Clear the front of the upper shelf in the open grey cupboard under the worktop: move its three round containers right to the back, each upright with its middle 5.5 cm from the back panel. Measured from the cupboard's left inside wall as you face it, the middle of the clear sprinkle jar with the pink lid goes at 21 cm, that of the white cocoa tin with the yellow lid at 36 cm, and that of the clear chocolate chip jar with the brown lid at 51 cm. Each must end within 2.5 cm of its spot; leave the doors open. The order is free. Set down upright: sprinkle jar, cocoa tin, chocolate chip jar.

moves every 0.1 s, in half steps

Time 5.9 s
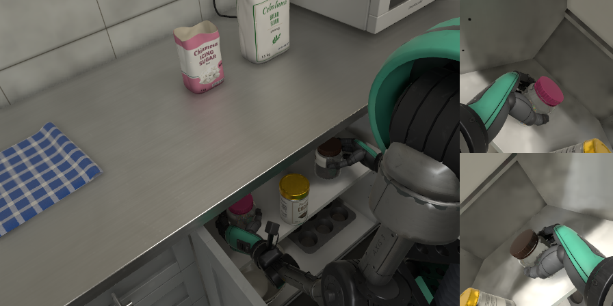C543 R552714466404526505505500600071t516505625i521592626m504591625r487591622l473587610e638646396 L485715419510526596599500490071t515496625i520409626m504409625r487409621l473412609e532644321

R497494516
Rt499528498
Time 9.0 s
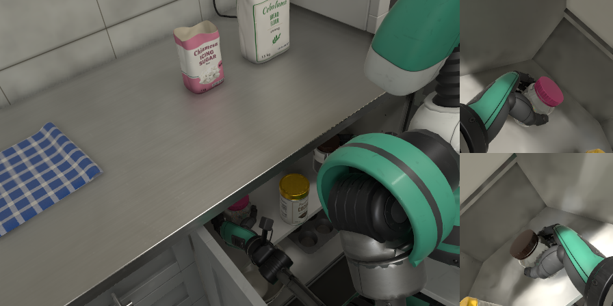C543 R552713468403526505506500600071t515505625i521591626m504591625r488591621l472588610e659684386 L484714421510526596599500489071t514496625i521410626m504409625r487409621l473412609e550685304

Re510538500 L500498500e522542505
R500500500e509538502 Lt502470497e517542504
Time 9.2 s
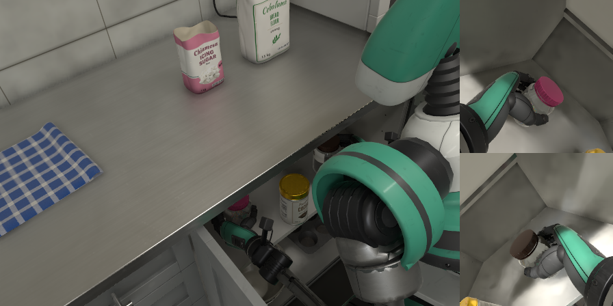C543 R552713468403526505506500600071t515505625i521591626m504591625r488591621l472588610e660688386 L484714421511526596599501489071t514496625i521410626m504409625r487409621l473412609e552689305

Re509538502 Le516542506
Re507532504 L500500500e515536504
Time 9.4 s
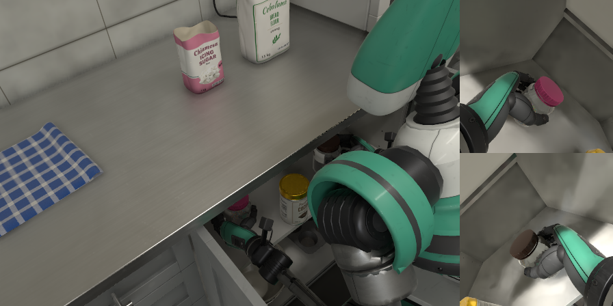C543 R552713468403526506506500600071t515505625i521591626m504591625r488591621l472588610e661692387 L484714421511526596599501489071t515496625i521410626m504409625r487409621l473412609e554693305

Re506526502 L500500500e510530503
R500498500e503520503 Le506522502
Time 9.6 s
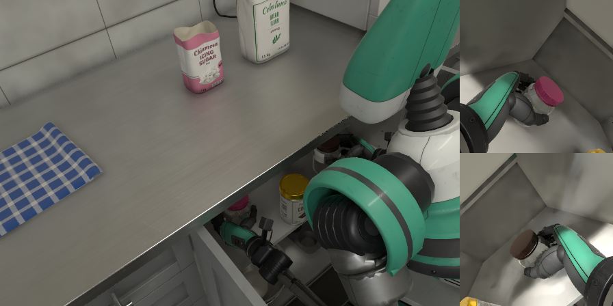C543 R551713468403525506506500600071t515505625i521591626m504591625r488591621l472588610e662695387 L484714421510526596599501489071t515496625i521410626m504409625r487409621l473412609e556697306

Re503518503 L500502500e506520502
R500502500e503516503 Le505516504
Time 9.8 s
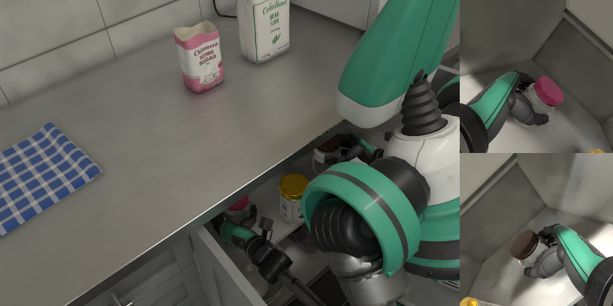C543 R551713468403525506506499600071t515505625i521591626m504591625r488591621l472588610e662697387 L484714421510526596599501489071t515496625i521410626m504409625r487409621l473412609e556699306

R500504500e502512501
Re500508500
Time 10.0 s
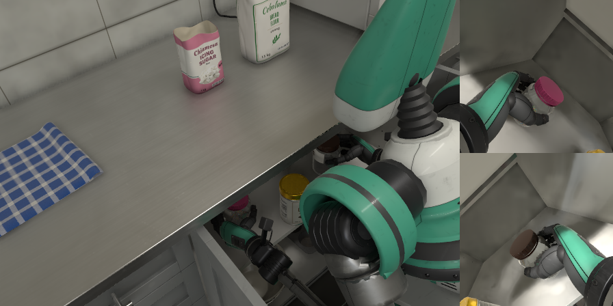C543 R551713468403525506506499600071t515505625i521591626m504591625r488591621l472588610e662698387 L484714421510526596599501489071t515496625i521410626m504409625r487409621l473412609e557700307

L501502498
hold
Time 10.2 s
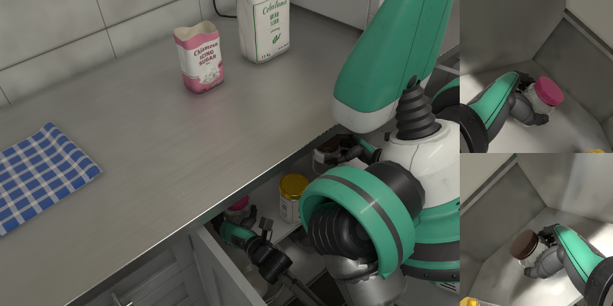C543 R551714468403525506506500600071t515505625i521591626m504591625r488591621l472588610e662699387 L484714421510526596599501489071t515496625i521410626m504409625r487409621l473412609e557701307

Rt503528497i500484500m500491499r500495500
L500502500
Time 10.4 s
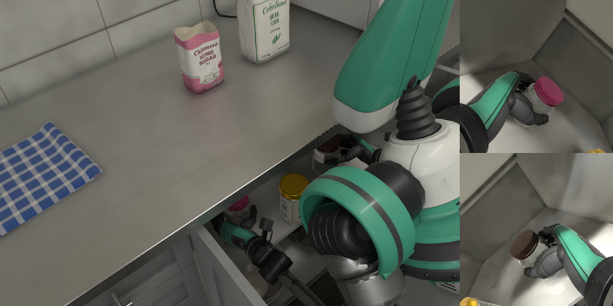C543 R551713468403525506506499600071t515505625i521591626m504591625r488591621l472588610e662699387 L484714421510526596599501489071t515496625i521410626m504409625r487409621l473412609e557701306

L500500500498500499500
L500500500
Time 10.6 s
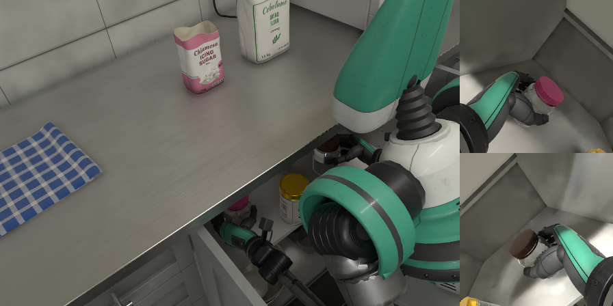C543 R551714468403525506506499600071t516505625i521591626m504591625r487590621l472588610e662699387 L484714421511526596599500489071t515496625i521410626m504409625r487409621l473412609e557701307

hold
R491500511498502499500t500528498 L491500511
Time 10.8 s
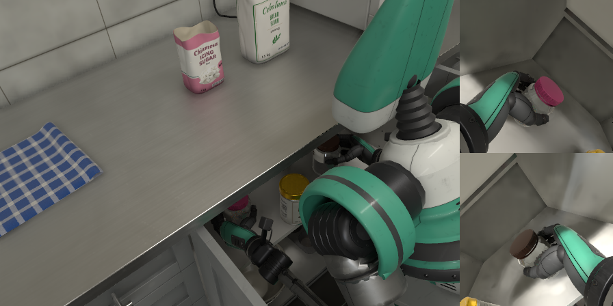C543 R551714468403525506506499600071t517505625i521591626m504591625r487590621l472588610e662699387 L484714421511526596599500489071t515496625i521410626m504409625r487409621l473412609e557701307

R475498531498504499500 L476500532
R455496554500506500500 L461498553e466552557
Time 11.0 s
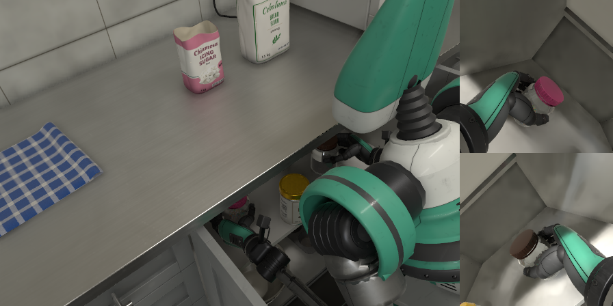C543 R549713470404526507507500600071t516504625i521591626m504591625r487590621l472588610e659701389 L482714423510526596599500489071t515496625i521410626m504409625r487409621l473412609e556704310

R444496571500508500500 L451496569e440556560
R443498582500510500500 L445496576500500500500e419552560
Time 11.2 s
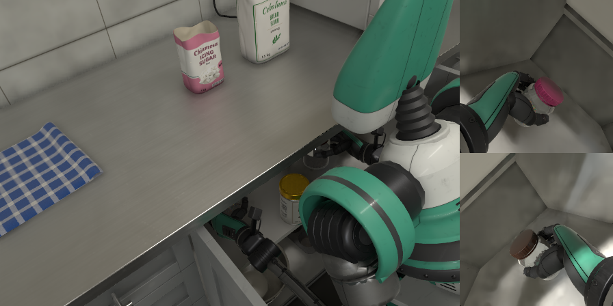C543 R544713477404525509509500600071t516504625i521591626m504591625r487590621l472588610e653708394 L477714430510526596599500489071t515496625i521410626m504409625r487409621l473412609e550709316

R443496588501508498500e428552578 L440494582e407544563
R444498593501506498500e446540603 L438496584500500500500e399534562
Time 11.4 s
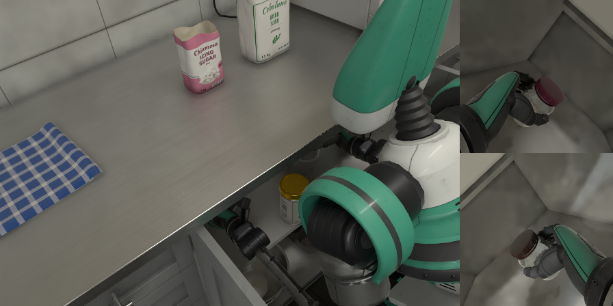C543 R538713486404525512512500599071t516504625i521591626m504591625r487590621l472588610e645714401 L471713438510526596599500489071t515496625i521410626m504409625r487409621l473412609e541714323

R445498598500506500500t500528497e454528615 L439498587500502500500e395522561
R450500599 L439500587e404514566
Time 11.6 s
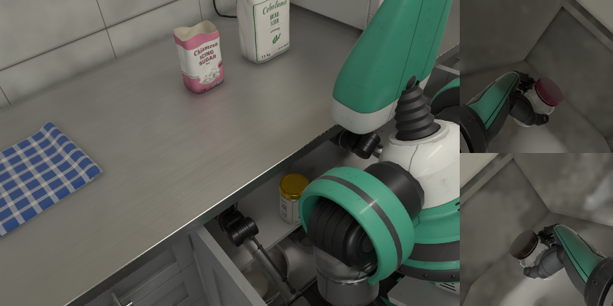C543 R532713496404525514514500599071t516504625i521591626m504591625r487590621l472588610e640717413 L464713447511526596599500489071t515496625i521410626m504409625r487409621l473412609e530717329

R451500600500504500500 L439500587e421508577
R450500599 L442500587e437504586
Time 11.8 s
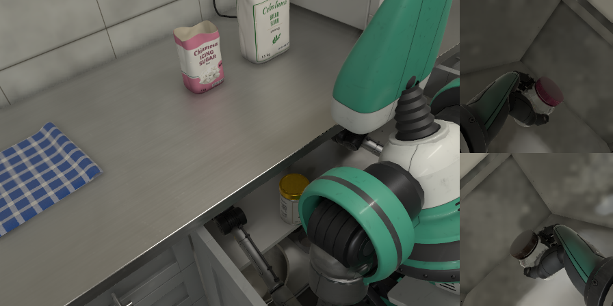C543 R527713506404525515515500599071t516504625i521591626m504591625r487590621l472588610e635718423 L458713456511526596599500488071t515496625i521410626m504409625r487409621l473412609e521718336

R444502596501504498500 L445500589
R438504591500504497500 L445502589
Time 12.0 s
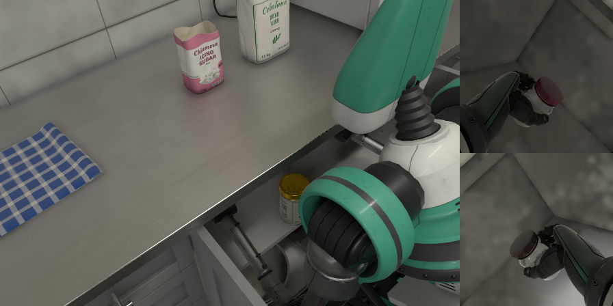C543 R521713516404525516516499599071t516505625i521591626m504591625r487590621l472588610e628718432 L452713465511526596599500488071t515496625i521410626m504409625r487409621l473412609e516717345

R432502586498504499500e426482577 L446502590e443482585
R427502579500506500500e429472579 L447502589e440472582
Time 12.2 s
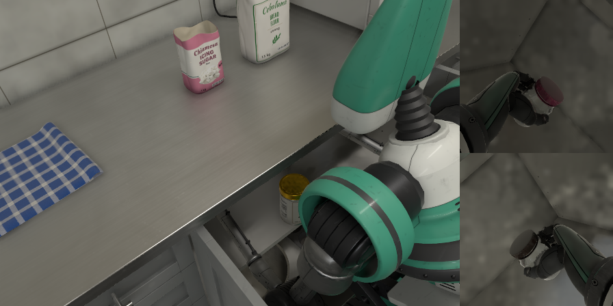C543 R514713525405526516517500599071t516504625i521591626m504591625r487590621l472588610e620716439 L446713474511526596599500489071t515496625i521410626m504409625r487409621l473412609e510716354

R422502576500508500500e420466569 L446504588500498500500e448466585
R421504567500506500500 L451506581
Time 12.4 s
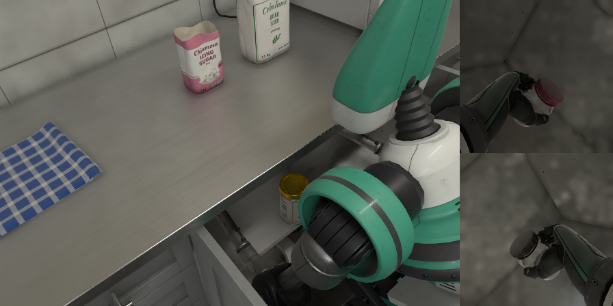C543 R506713533405525519519500598071t515504625i521591626m504591625r487590621l472588610e612713447 L440714483511526596599500489071t515496625i521410626m504409625r487409621l473412609e504712362

R426508558500506500500t499528498 L459510575
R439514546 L468514561
